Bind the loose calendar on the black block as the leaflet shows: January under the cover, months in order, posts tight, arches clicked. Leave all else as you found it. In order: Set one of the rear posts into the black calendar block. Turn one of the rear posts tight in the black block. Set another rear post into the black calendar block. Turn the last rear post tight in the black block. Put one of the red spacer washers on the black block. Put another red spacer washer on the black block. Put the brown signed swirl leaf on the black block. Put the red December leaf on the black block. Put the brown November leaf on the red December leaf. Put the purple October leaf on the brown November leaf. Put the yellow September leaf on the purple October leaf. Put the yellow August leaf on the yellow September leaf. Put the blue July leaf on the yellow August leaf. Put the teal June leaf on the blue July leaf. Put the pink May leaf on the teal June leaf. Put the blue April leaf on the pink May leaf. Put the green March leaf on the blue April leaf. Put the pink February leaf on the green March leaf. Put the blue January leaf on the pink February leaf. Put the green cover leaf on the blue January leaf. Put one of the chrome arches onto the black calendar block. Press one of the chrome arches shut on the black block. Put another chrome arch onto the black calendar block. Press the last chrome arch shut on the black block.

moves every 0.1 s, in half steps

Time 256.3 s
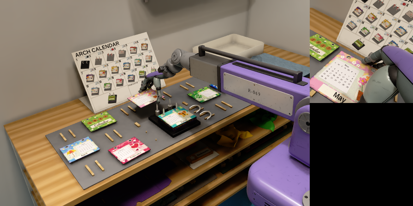C530 R483666550471593479433496574093t514489621i521601620m504609621r488609617l472599600e533619521

R593486446
R593496446497498501500
R592504448t499503500i500499500r500499500
R583514452
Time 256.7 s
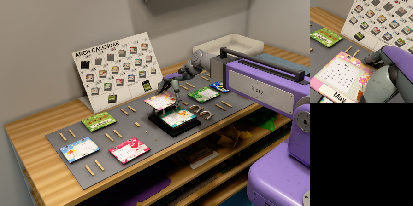C530 R502664538471593478432496574093t514489621i521601620m504609621r488609617l472599600e550618509

R572524460500500500500
R550524472t500503501r500499500
R531516482
R514508494
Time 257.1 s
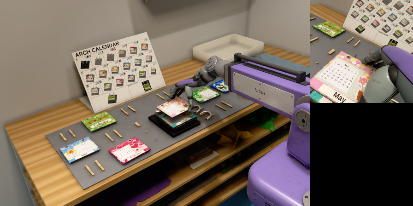C530 R513669532470593478432496574093t515489621i521601620m504609621r488609617l472599600e560621502

R505502498r499501500
hold
hold
Ri500499501m500494502r500502499
hold
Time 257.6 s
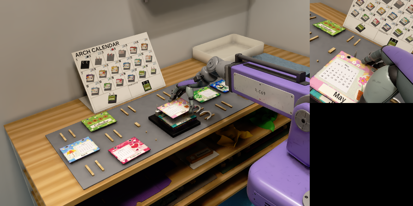C530 R513669532471593478432496574093t515489621i521601620m504609621r487610616l472599600e560621502

R500500500
Rt500504501i500498501m500493502l500499501
hold
hold
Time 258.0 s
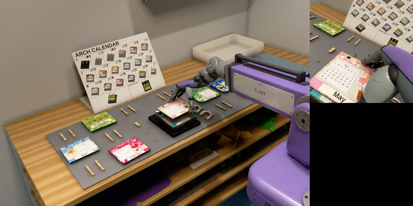C530 R513669532471593478432496574093t515490621i521599621m503609622r487612616l472598600e560621502

hold
R503504499499502502500
R503510499t499504501i500499500m501492502r500501500l500499501
R503514499499502502500
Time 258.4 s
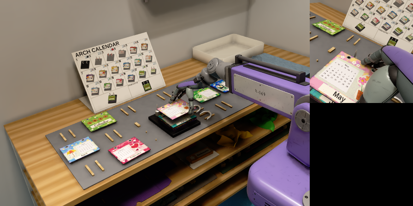C530 R513671532470593478433496574093t515490622i521598621m503609622r487612615l472598600e560622502

R503516499
R501520498r500499501
R500524500
R500528500r500497501
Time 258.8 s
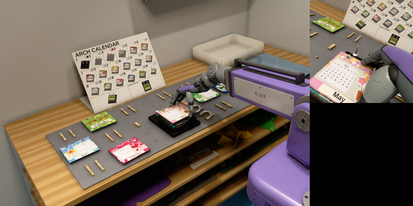C530 R513676532469593478433496574093t515489622i521598621m504609622r487612616l472597601e560626502

R502528501r500497501
R503516499
hold
hold
hold
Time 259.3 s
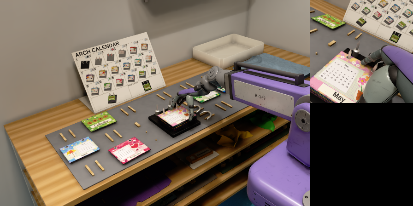C530 R514679532469593478433496574093t515489622i521598621m504609622r488609617l472597601e560629502

Rt499503500m500496501
Rt500501500m500501500
Rt500499500i500501500r500501500
Rt500498499i500501499m500500499r500501499l500501499
Ri500502499m500500499r500502499
Rt500498499m500501499l500502499
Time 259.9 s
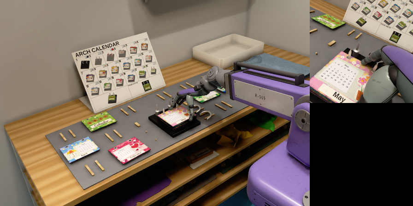C530 R514679532469593478433496574093t515488621i521599620m504610621r487611616l472598600e560629502

Rt500496498i500504498m500504498r500504498l500503498
Ri500506497m500502498r500502498l500504497
Ri500507497r500501499l500504497
Ri500506498m500499500l499506496
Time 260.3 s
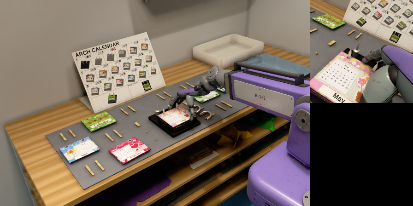C530 R514679532469593478433496574093t515484619i521605617m504613619r487613614l473602598e560629502

Rr500499501l499505497
R500498500i500502499m500499500r500498502
R500492500r500498501
R502480501
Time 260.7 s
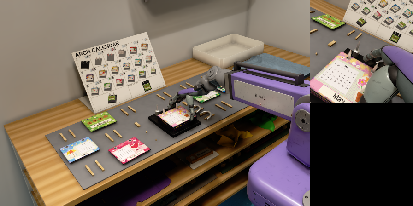C530 R513678532469593478433496574093t515484619i522609616m504612619r487612616l471607595e560629502

R501462498i500501500
R495442497
R472442488
R438462477
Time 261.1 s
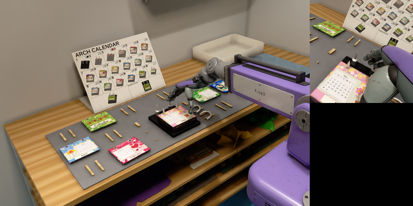C530 R511668531469593478433496575093t515484619i522610616m504611619r487611616l471607595e558621501

R410484465
R398496462500502500500
R398502462
R398506462
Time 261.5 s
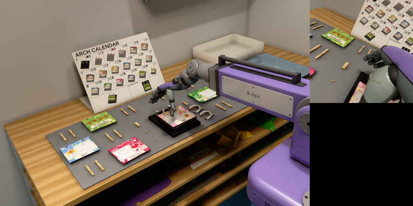C530 R491667524470593478434496575093t515484619i522610616m504611619r487611616l471607595e542619496

R397510461
R397510461500500500500
R398510462500502500500
R398512462
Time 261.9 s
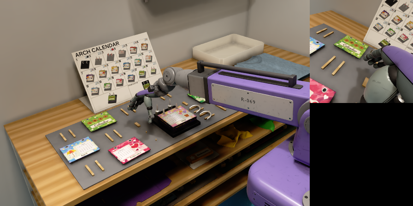C530 R469669515471593478434497575093t515484619i522610616m504611619r487611616l471607595e523621490

R398514462
R397514461
R398514462
R400516463
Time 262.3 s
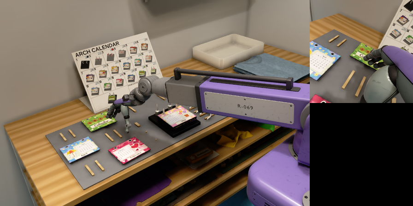C530 R447673507470593478435497576093t515484619i522610616m504611619r487611616l471607595e503625485

R402516463500502500500
R401518461
R405520463
R412520466
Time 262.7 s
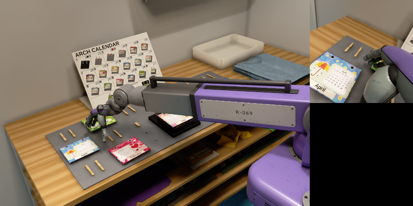C530 R426677499471593478435497576093t515484619i522610616m504611619r487611616l471607595e483628479

R430516474
R455510482
R478504491
R491500495
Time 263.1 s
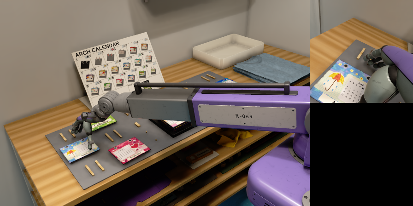C530 R414680495471593479435497576093t515484619i522610616m504611619r487611616l471607595e472631476

hold
hold
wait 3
R504496500
hold
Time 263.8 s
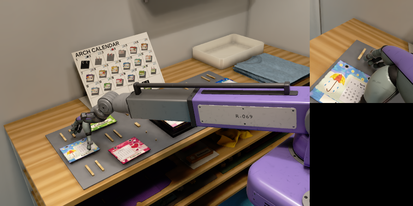C530 R414680495470593478435497576093t515484619i522610616m504611619r487611616l471607595e472631476

hold
hold
R504506500
R506516501
R507526499
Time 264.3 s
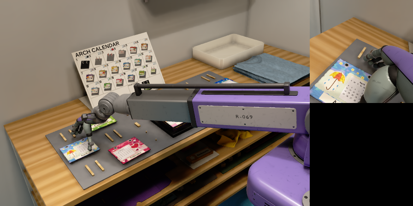C530 R415682495470593478435497576093t515484619i522610616m504611619r487611616l471607595e473633476

R505532498503500499500
R505532498
R504522500
R504508502
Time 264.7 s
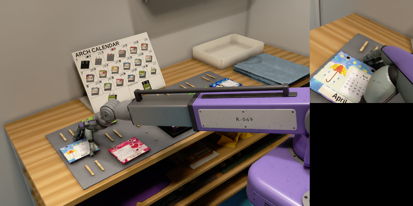C530 R415688495471593479435497576093t515484619i522610616m504611619r487611616l471607595e473638476

R502502501
hold
hold
hold
Rt500504502i500495503m500497502r500499501l500497502
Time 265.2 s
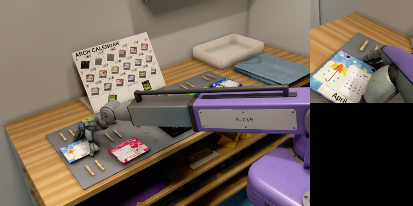C530 R415689495471593480435497576093t515484619i522610616m504611619r487611616l471607595e473639476

Rt500507503i500492504m500494504r500495503l500494504
Rt500510503i500490504m500491503r500492503l500492505
Rt500508501i500490503m500495501r500490502l500492505
Rt499502500i499500500m501499500r500502499l500497502
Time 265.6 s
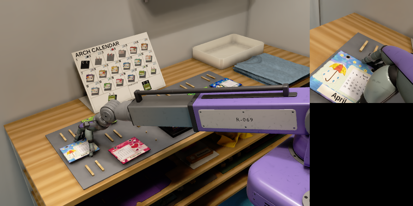C530 R415689495471593480435496576093t516487620i522601620m503607622r487606618l472599600e473639476

Rt498507501i499501499m501498500r500496501
Rt498508502r500495502
Ri500499500m500496501r500503499
Rt498505501m500495502
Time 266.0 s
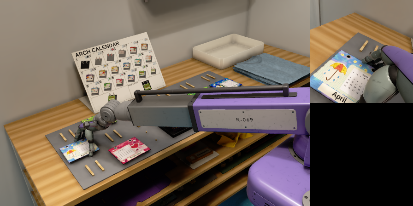C530 R415689495471593480435497576093t516489621i521602619m504609621r487608617l472598600e473639476

hold
Rm501493502
R502496501
R502484501
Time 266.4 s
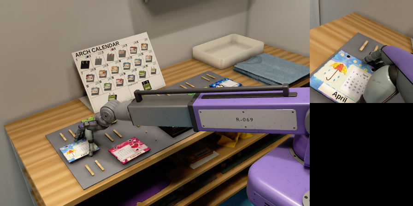C530 R415689495471593479435497576093t516490622i521602619m504610622r487611616l472598600e473638476

R508472502
R535460511t498502500i500498501
R565454522
R587456531
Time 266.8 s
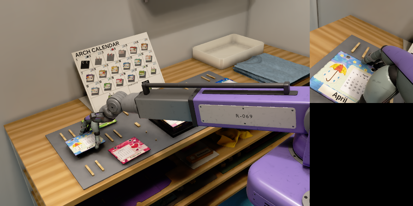C530 R424681498471593480435496576093t515490621i521600620m504609622r487611616l472598600e479632477

R600462537
R604466537499498502500t499504500
R606468538
R608470539
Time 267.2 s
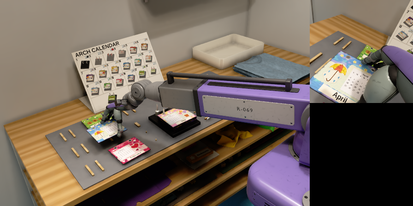C530 R445674506470593479435496576093t515490621i521600620m504609622r487611616l472599600e499626483

R606472538
R608474539
R610476540
R610478540t500503501m500494501
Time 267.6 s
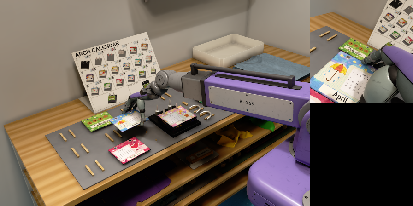C530 R468669515470593479435496576093t515490621i521600620m504609622r487611616l472599600e519622488

R610482540
R608486539
R610488540500498500500
R610492540m500493501
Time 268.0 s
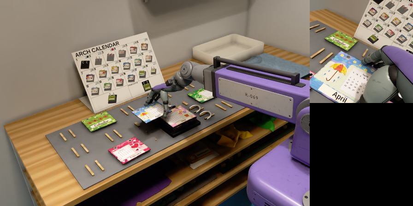C530 R490666523470593479434496575093t516490622i521600620m504609622r487611616l472599600e539619494

R608498539
R602506538
R590512535
R566514525
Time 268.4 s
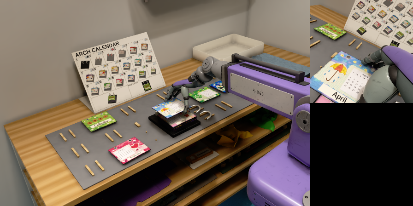C530 R510668530470593479434496575093t516490622i521600620m503609621r487611616l472599600e556620500

R542512515
R520506506
hold
hold
hold
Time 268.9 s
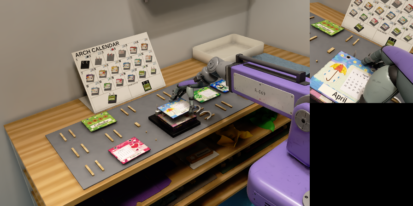C530 R514669532470593479434496575093t516490622i521600620m503609621r487611616l472599600e560621501

hold
hold
R500500500
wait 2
Rt498503500i499500500m501493502l500499500
hold
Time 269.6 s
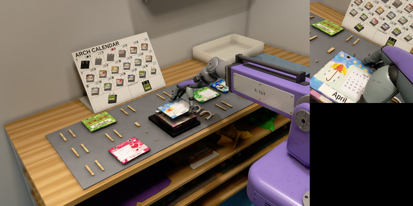C530 R514669532470593479434496575093t515490622i521600620m503609622r487611616l472598600e560621501

hold
R500504500
R500510500
R500514500
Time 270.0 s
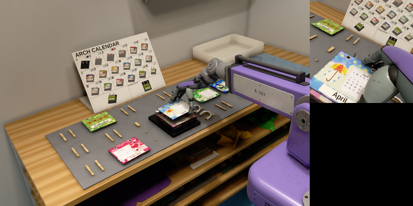C530 R513671532470593479434496575093t515490621i521600620m503609622r487611616l472598600e560622501

R500516500
R502518501
R503522499
R503524499
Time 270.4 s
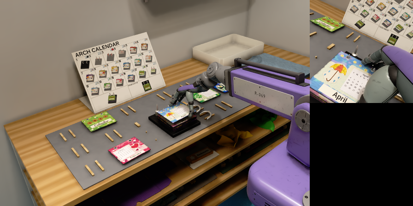C530 R513675532470593479434496575093t515490621i521600620m503609622r487611616l472598600e560626502

R501524498
R500514500
hold
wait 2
Rt500501500m500496501
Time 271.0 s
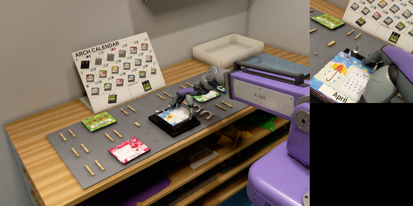C530 R513678532470593479434496575093t515489621i521600620m503610622r487611616l472598600e560628502

Rt501500500m501500500
Rt500499500i500501500m500501500r500501500l500501500
Rt500499499m500501499r500501499l500501499
Rt499499499i500502499m500501499r500502499l500502499
Rt500498499m500501499r500502498
Rt500495498i500506497m500503498r500505497l500507496
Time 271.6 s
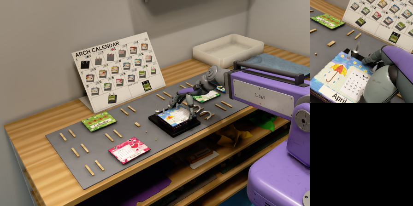C530 R513678532470593479434496575093t515488620i521602620m503611621r487613615l472600599e560628502

Rt500496498i500508496m500501499r500503498l500507496
Rt500498499i500507496m500500499
Rm501498500r500499501
Rr500498501
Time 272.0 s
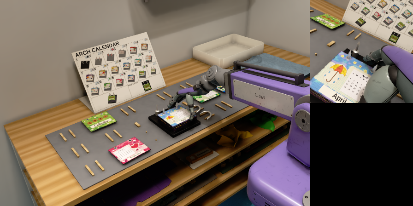C530 R513678532470593479434496575093t515484619i521610616m504612619r487615614l472607595e560628502

Rr500497502
R503492499r500497502
R503482499
R503464504
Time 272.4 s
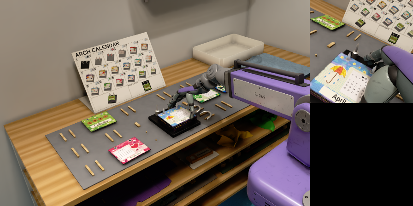C530 R514676532470593479434496575093t515484619i521611616m504611619r487612616l472607595e560627501

R504446509
R519450528
R540472558500502500500
R552494583
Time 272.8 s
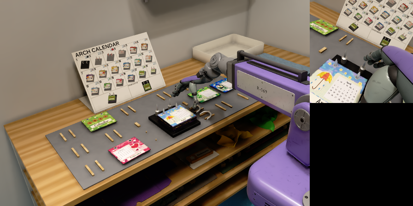C530 R519668540470593479435496576093t515484619i521611616m504611619r487612616l472607595e563620507

R557508590500502500500
R557514590500504500500
R556518589
R556520589
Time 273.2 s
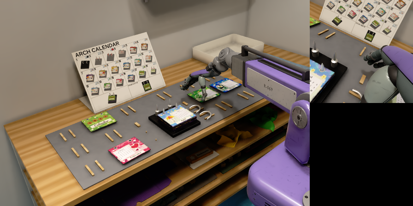C530 R530671559469593479436496577093t515484619i521611616m504611619r487612616l472607595e571623524

R556522589500502500500
R557522587
R557524587501504498500
R554524584
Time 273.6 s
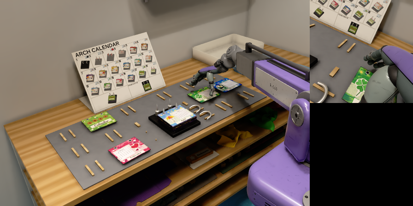C530 R542676578469593479437497578093t515484619i521611616m504611619r487612616l472607595e580627542

R549524576
R539520560
R527514540501502498500
R514506521
